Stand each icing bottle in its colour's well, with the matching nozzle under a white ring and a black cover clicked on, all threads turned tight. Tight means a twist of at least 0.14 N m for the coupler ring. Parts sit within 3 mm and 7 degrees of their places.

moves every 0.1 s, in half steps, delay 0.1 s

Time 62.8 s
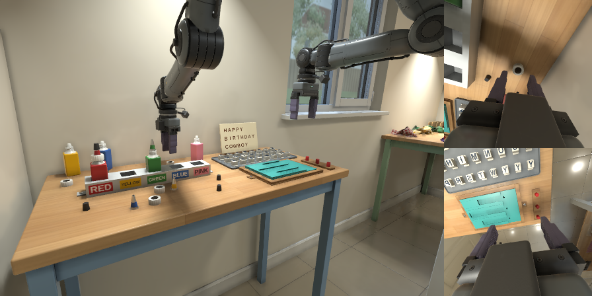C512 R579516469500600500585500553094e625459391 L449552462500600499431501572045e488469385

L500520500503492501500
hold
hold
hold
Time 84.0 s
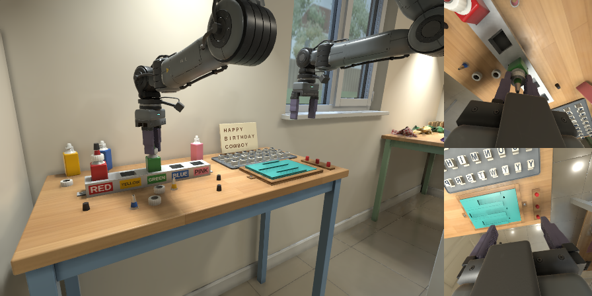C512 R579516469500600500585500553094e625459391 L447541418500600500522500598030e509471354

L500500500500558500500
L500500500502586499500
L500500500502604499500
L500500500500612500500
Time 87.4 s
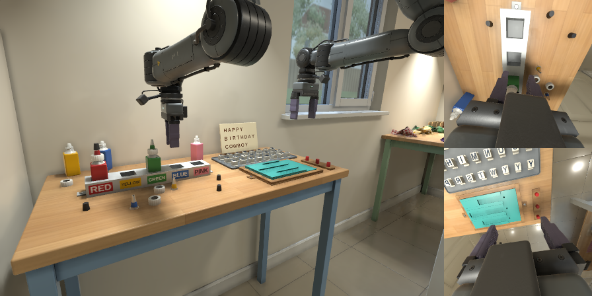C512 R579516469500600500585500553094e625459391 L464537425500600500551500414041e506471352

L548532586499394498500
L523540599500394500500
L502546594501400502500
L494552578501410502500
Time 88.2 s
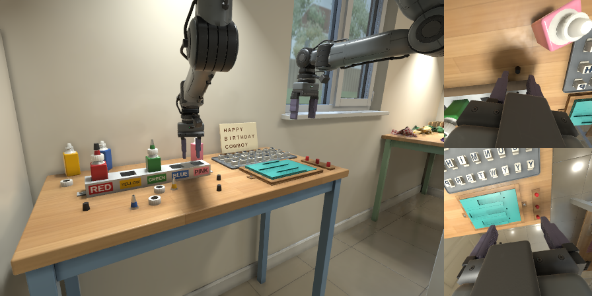C512 R579516469500600500585500553094e625459391 L472555454500600499596500527041e496472371

hold
hold
L500500500
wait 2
L501520502502500499489
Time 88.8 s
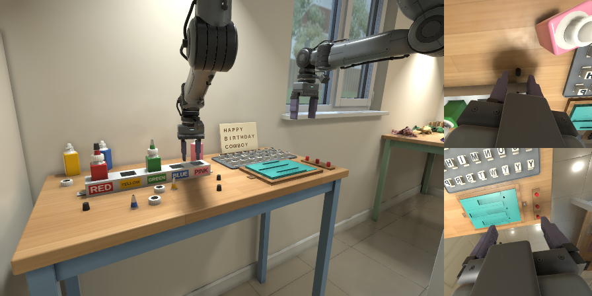C512 R579516469500600500585500553094e625459391 L472556454500600500596500529041e495472372

L501538502
L500534500
L498522501
L498512501
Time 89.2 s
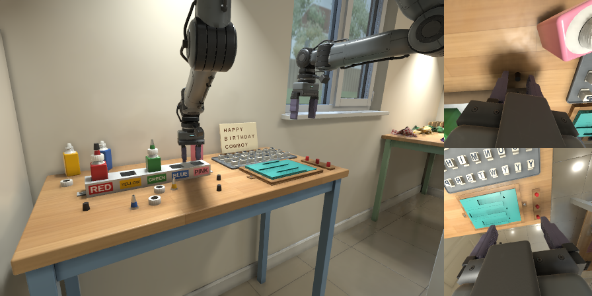C512 R579516469500600500585500553094e625459391 L472562454500600500596500529034e495472374

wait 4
L500500500500500500478
hold
hold
hold
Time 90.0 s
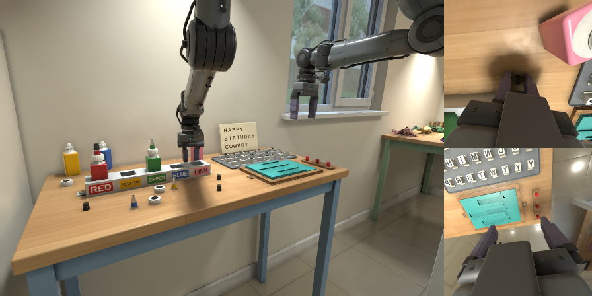C512 R579516469500600500585500553094e625459391 L471564455500600501596500529030e495472375

hold
hold
L500484500498498501500
L499454498498496501500
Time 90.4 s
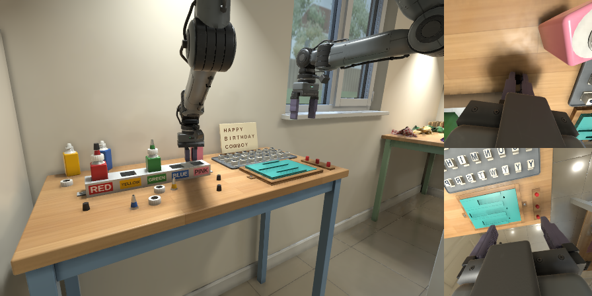C512 R579516469500600500585500553094e625459391 L471564455500600501596500529014e495472375

L494422489499492498500
L485398476499488498500
L471396459500486500500
L458406438500484500500
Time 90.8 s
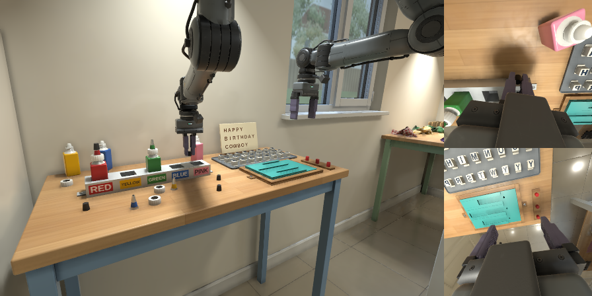C512 R579516469500600500585500553094e625459391 L470548452500600500594500535014e497472368

L445426418498484501500
L437448407498486501500
L437464407499486498500
L443474413499486498500
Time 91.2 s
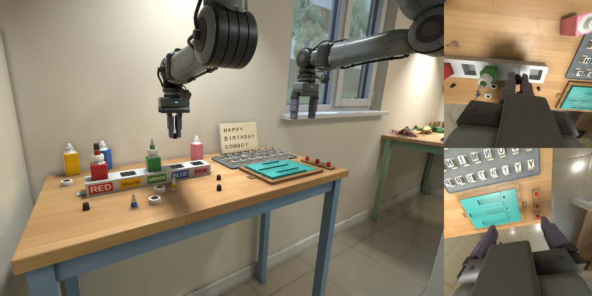C512 R579516469500600500585500553094e625459391 L458531435500600500589500545014e503472356

L454484429498490501500
L467496450499494503500
L481504472498496501500
L492506489
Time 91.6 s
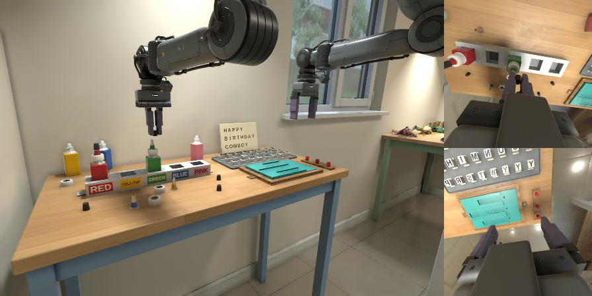C512 R579516469500600500585500553094e625459391 L448527420500600500585500552014e510471353

hold
L500502500
hold
hold
hold
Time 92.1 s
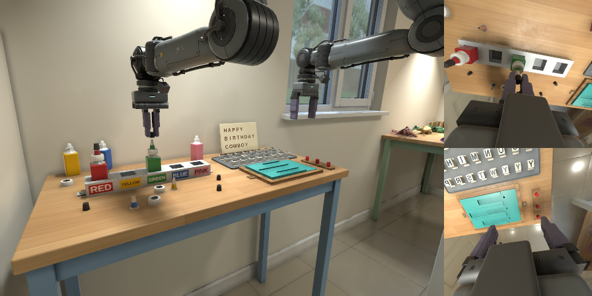C512 R579516469500600500585500553094e625459391 L447528418500600500585500553014e510471353

L500512500
L500524500
L500522500
L500516500
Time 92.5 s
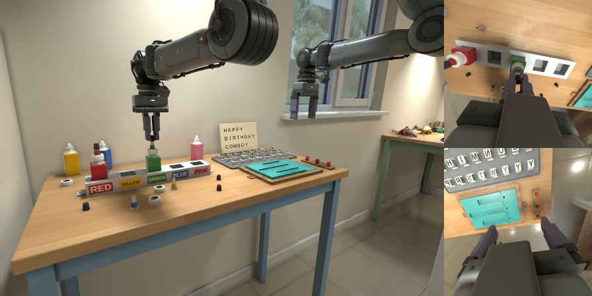C512 R579516469500600500585500553094e625459391 L447531418500600499585500553014e510471353

L500516500
L502518499
L502520499
L502526499
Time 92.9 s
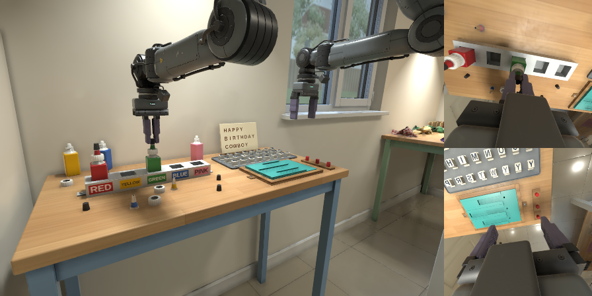C512 R579516469500600500585500553094e625459391 L447533418500600500585500553014e509471353

hold
hold
L503510496
L503500496
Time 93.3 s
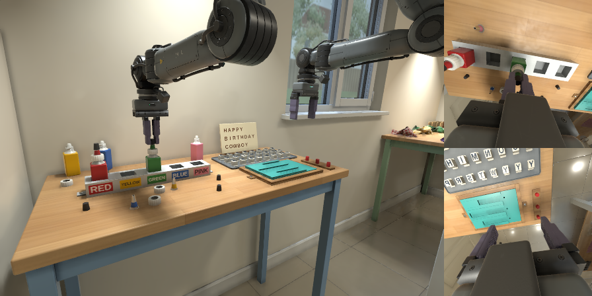C512 R579516469500600500585500553094e625459391 L447534419500600500585500553015e509471353

L502498499
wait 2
L500498500500500500540
L500498500500500500540
L500498500500500500540
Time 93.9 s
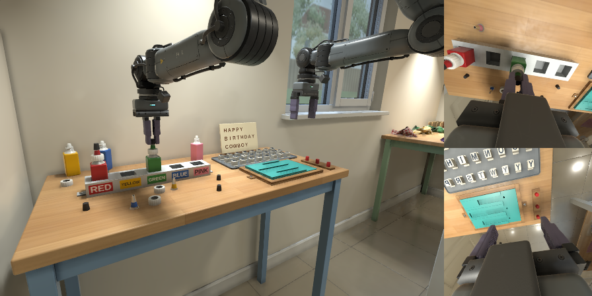C512 R579516469500600500585500553094e625459391 L447533418500600500585500553014e509471353

L500500500500500500540
L500500500500500500537
hold
hold
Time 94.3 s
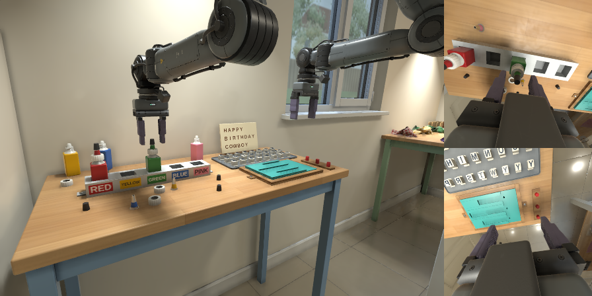C512 R579516469500600500585500553094e625459391 L447533418500600500585500553054e509471353

hold
L495492503
L487476509503502501500
L464472521506508503500
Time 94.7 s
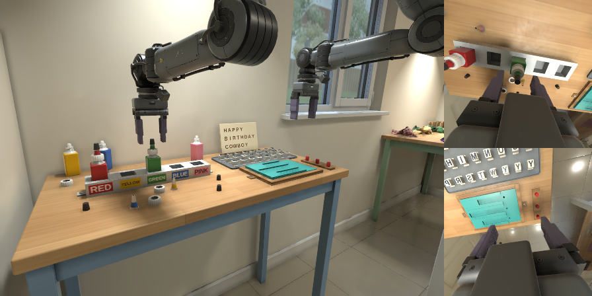C512 R579516469500600500585500553094e625459391 L447532419500600500585500553058e509471353

L430482535507512505500
L401494534510516506500
L384500521512520505500
L389504491512520505500
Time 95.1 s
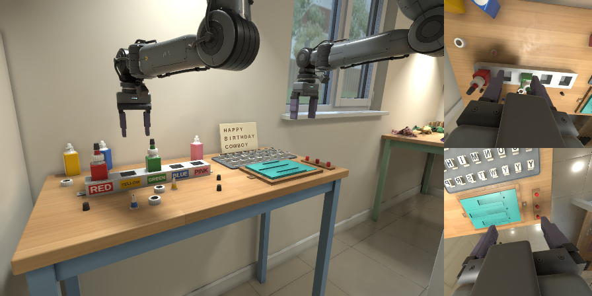C512 R579516469500600500585500553094e625459391 L429529425497600507590500544058e504472364

L398502461513518507500
L417504442513516507500
L440504439509514504500
L461502448506510503500
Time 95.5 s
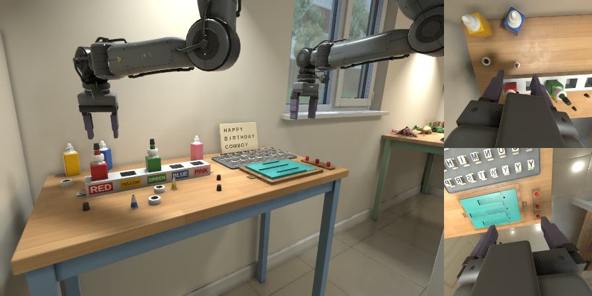C512 R579516469500600500585500553094e625459391 L409529416495598517595499531058e497471376

L476500463504506503500
L489502479
L495500491500500500500
hold
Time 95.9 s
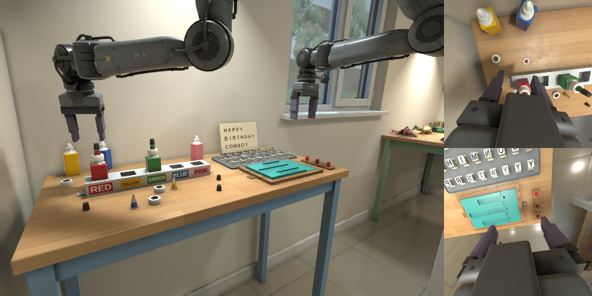C512 R579516469500600500585500553094e625459391 L404530409495598520596500527058e494471379

hold
hold
B500500495
B500500481
B500500464
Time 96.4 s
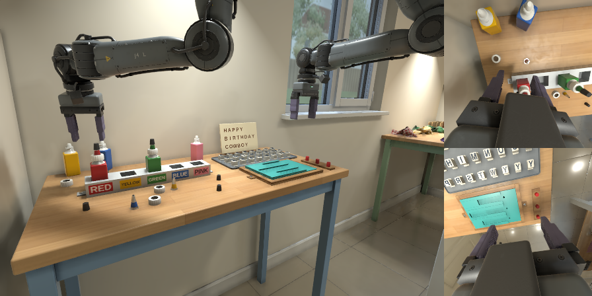C512 R580516468500600500585500553094e625459390 L404530410495598520596500526058e494471380

B500500450
B500500443
B501500445
B501501456
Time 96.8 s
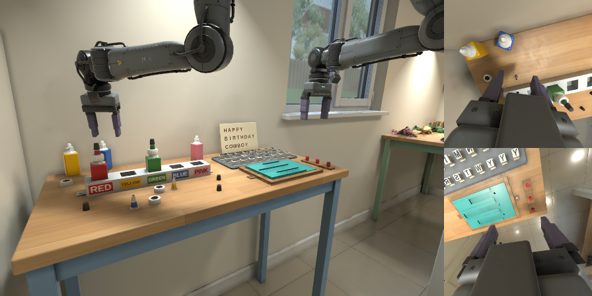C512 R591516464500600500591500540094e625459380 L409530431498598521599500513058e493471388

B500501472
hold
hold
hold
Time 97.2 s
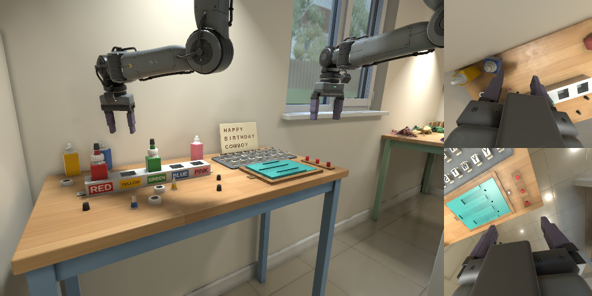C512 R597516461500600500595500532094e623459374 L413530445500598520600500503058e493471394

hold
hold
R500502500 L500502500
R500512500e500512500 L500512500e500512500
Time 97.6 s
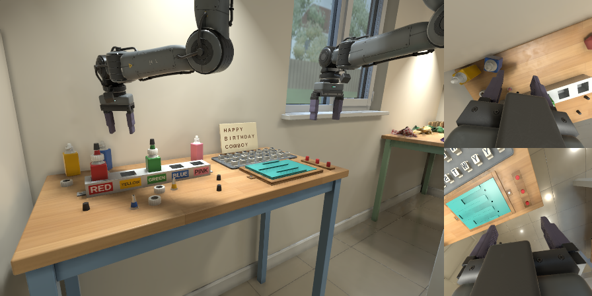C512 R597516461500600500595500532094e623459374 L413530445499598521600500504058e493471394

R500526500e500528500 L500526500e500528500
R500532500e500534500 L501532499e500534500
R500524500e500526500 L500524500e500526500
Le500512500
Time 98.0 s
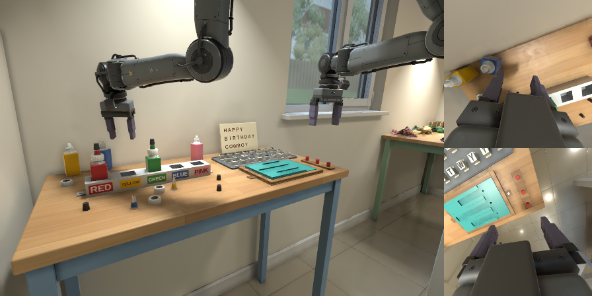C512 R597522461500600500595500532094e623464374 L413535444500598521600500504058e493476394

hold
hold
hold
L496500498
L473494500503502500500
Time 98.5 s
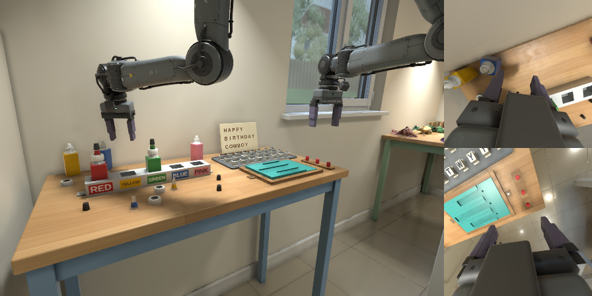C512 R597522461500600500595500532094e623465374 L413536445499598521600500504058e493477394

L448488501507504502500
L430486503508506501500
L428486500510506499500
L442494501508504501500
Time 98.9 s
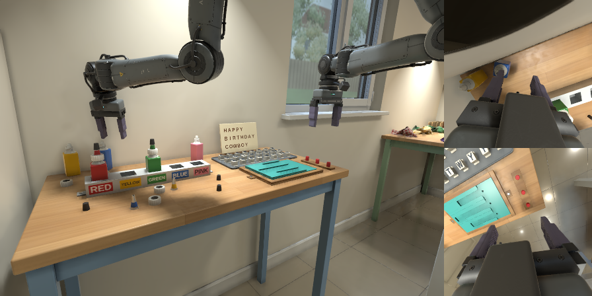C512 R597522461500600500595500532094e623465374 L403534445500597525600500501058e486476399

L463504501506502500500
L483508499
L494506500
hold
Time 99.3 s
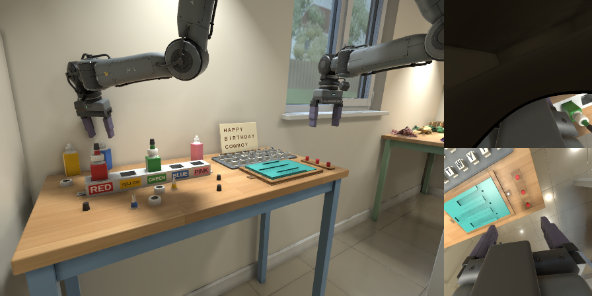C512 R597522461500600500595500532094e623465374 L394534445501596530600500499058e478473403

L499504501
hold
hold
L500532503500498500500
L500560503
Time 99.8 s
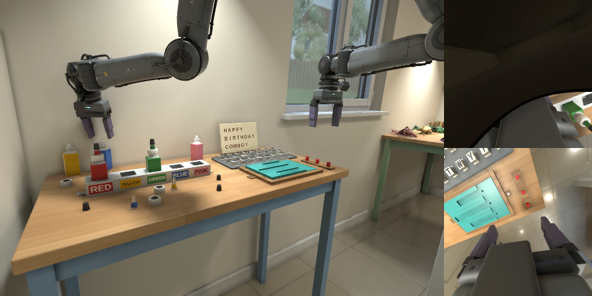C512 R597523461500600500595500532094e623465374 L393534444500596530600500499057e478474403

L504574504
L501570504
L503554503
L503534503
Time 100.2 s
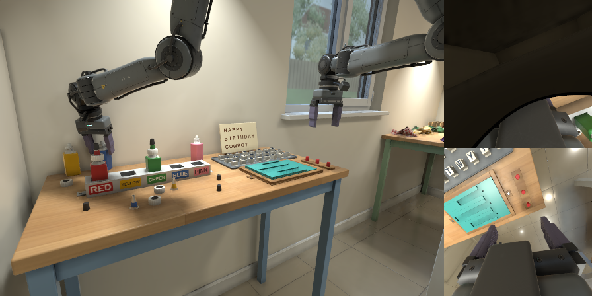C512 R597523461500600500595500532094e623465374 L393550444500596530600500500058e474474398

L500514503
L500504503
hold
hold
L500502503500500500479
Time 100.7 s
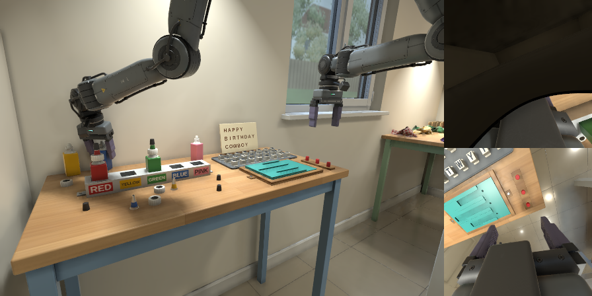C512 R597523461500600500595500532094e623465374 L393553444500596530600500500058e473474397

hold
hold
hold
hold
hold
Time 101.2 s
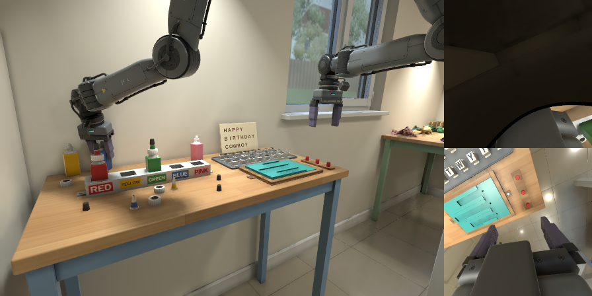C512 R597522461500600500595500532094e623465374 L394553445500596530600500500043e473474397

L501482499500490500492
L504452499500476500500
L525432492494456500500
L555424484486434496500
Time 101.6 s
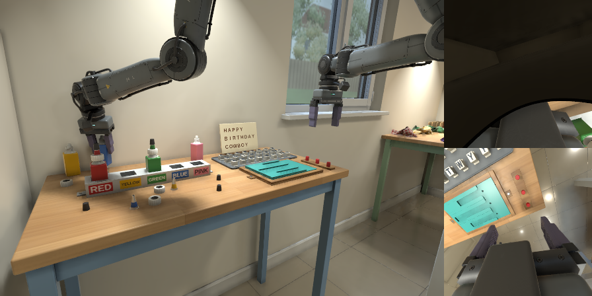C512 R597522461500600500595500532094e623465374 L394546444496596529599500513043e477475398

L585430478481422490500
L604442475477416486500
L616456472478414482500
L624468471483414481500
